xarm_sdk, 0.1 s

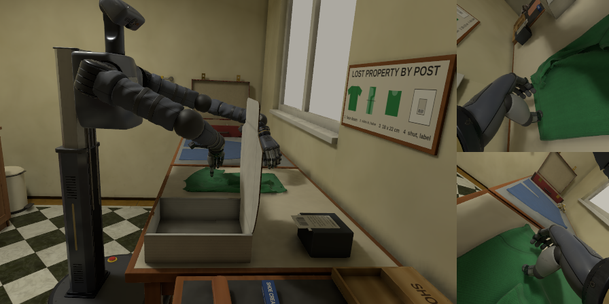R 428 150 33, -1 24 -97, -3 97 24, 52, tips 15 14 125, 21 80 125, 4 80 125, -12 81 122, -27 83 109. L 686 129 77, 15 -4 -99, -24 97 -7, 42, tips 15 -18 124, 21 -76 125, 4 -75 125, -12 -76 122, -27 -78 109. Base. Camera 495 -1186 442, 0 97 -23, 100 1 5
right.set_servo_cartesian([428.2, 149.7, 32.6, 166.3, -0.1, -178.0])
right.set_gripper_position(457)
right.move_thumb(14.9, 13.7, 124.5)
right.move_index(21.0, 80.2, 125.4)
right.move_middle(4.2, 80.5, 125.4)
right.move_ring(-12.4, 80.9, 121.8)
right.move_little(-27.3, 82.7, 109.2)
left.set_servo_cartesian([686.1, 129.3, 77.5, -175.7, 7.9, -165.3])
left.set_gripper_position(374)
left.move_thumb(14.8, -18.1, 124.1)
left.move_index(21.0, -75.5, 125.4)
left.move_middle(4.0, -75.3, 125.2)
left.move_ring(-12.4, -76.3, 121.6)
left.move_little(-27.5, -78.1, 109.5)
base.move(0.0, 0.0, 0.0)

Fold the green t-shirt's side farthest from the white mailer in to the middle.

right.set_servo_cartesian([427.7, 152.5, 34.4, 166.3, -0.1, -178.0])
right.set_gripper_position(453)
right.move_thumb(14.3, 13.3, 124.5)
right.move_index(21.0, 79.2, 125.4)
right.move_middle(4.2, 79.5, 125.4)
right.move_ring(-12.3, 80.7, 121.7)
right.move_little(-27.3, 81.7, 109.2)
left.set_servo_cartesian([685.6, 132.1, 77.3, -175.7, 8.0, -165.4])
left.set_gripper_position(348)
left.move_thumb(14.8, -21.1, 124.1)
left.move_index(21.0, -73.5, 125.4)
left.move_middle(3.8, -74.9, 125.2)
left.move_ring(-12.4, -75.3, 121.6)
left.move_little(-27.5, -77.1, 109.5)
base.move(0.2, 0.0, 0.0)
